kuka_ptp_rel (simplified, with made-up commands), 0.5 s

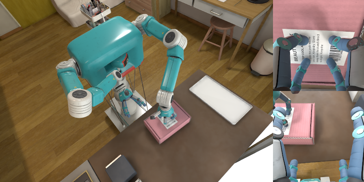R joints 107 33 -102 140 43 -101 -87, 398 -102 921, 82 -5 -58, -45 -68 -58, 126, tips 0 -72 123, 73 0 123, 0 73 123, -73 0 123. L joints 108 20 -109 69 117 -63 103, 523 21 843, 4 0 -100, -75 -66 -4, 50, tips 0 32 123, 32 0 123, 0 -31 123, -31 0 123. Torso joints 368. Base. Camera 810 -261 1739, -51 25 -82, 61 78 -14

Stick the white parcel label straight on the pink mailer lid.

R: PTP_REL {A1 -0.03, A2 0.03, A3 -0.04, A4 -0.08, A5 -0.06, A6 0.10, A7 -0.06}
L: PTP_REL {A1 0.48, A2 1.27, A3 -0.72, A4 6.05, A5 -1.88, A6 2.60, A7 4.48}
L: GRIP(49.8)
L: SET_thumb({thumb_x 0.0, thumb_y -1.3, thumb_z 0.0})
L: SET_ring({ring_x 0.9, ring_y 0.0, ring_z 0.5})
